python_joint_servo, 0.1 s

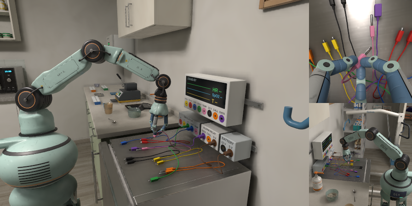R joints 112 52 71 2 68 -73, -263 -542 109, -3 16 -99, 76 -64 -13, 8, tips 0 -14 146, 7 4 144, -12 8 146. Torso joints 281. Base. Camera -1095 -196 483, 90 -36 -24, -38 -93 0
arm.servo_j([1.961, 0.900, 1.238, 0.031, 1.185, -1.278])
arm.gripper.move(0.008)
arm.move_thumb(0.000, -0.014, 0.146)
arm.move_index(0.007, 0.004, 0.144)
arm.move_middle(-0.012, 0.008, 0.146)
torso.move(0.281)
base.move(0.000, 0.000, 0.000)

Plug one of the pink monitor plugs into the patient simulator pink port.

arm.servo_j([1.971, 0.846, 1.329, 0.108, 1.011, -1.041])
arm.gripper.move(0.000)
arm.move_thumb(0.000, -0.008, 0.143)
arm.move_index(0.004, 0.002, 0.142)
arm.move_middle(-0.006, 0.001, 0.142)
